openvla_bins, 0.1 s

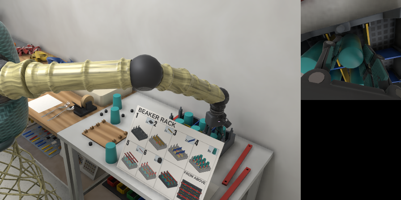R 299 186 1387, -2 86 51, -94 15 -30, 48. Camera 926, 2 -87 -50

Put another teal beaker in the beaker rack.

128 128 128 128 128 127 155
